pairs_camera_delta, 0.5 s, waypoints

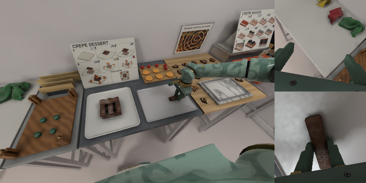R 270 35 657, 1 65 76, -28 -73 63, 28. L -668 162 96, -63 8 77, 57 -62 53, 102. Base. Head -15 50. Camera 549, 0 -64 -77

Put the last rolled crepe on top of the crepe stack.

R: position x=+0 y=-22 z=-25 rotation rx=+0.0 ry=+0.3 rz=-0.3 grip=-1 | L: position x=+0 y=+0 z=+0 rotation rx=+0.0 ry=+0.3 rz=-0.3 | base forward=+1 left=+0 turn_left=+0.0
